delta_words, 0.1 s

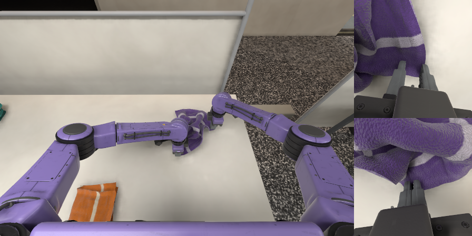R 201 726 464, 0 100 0, 0 0 100, 4. L 5 727 317, 0 100 0, 0 0 -100, 27. Base. Head 0 54. Camera 1523, 0 81 58, 100 0 0

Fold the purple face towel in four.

R right 1 down 3 away 1 open 1 L down 3 away 2 tipaway 0 close 2 B500500500 E500500
